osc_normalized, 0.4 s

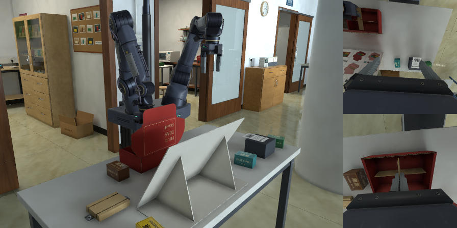R 289 -298 118, 0 0 -100, 0 100 0, 2. L 445 -19 418, 0 0 -100, 0 100 0, 110. Base. Camera 1168 -1071 538, -66 71 -26, 73 68 1

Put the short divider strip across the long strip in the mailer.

[0.012, -0.008, -0.090, 0.000, 0.000, 0.000, 0.99, 0.000, -0.001, 0.000, 0.000, 0.000, 0.000, -1.00, 0.000, 0.000, 0.000]
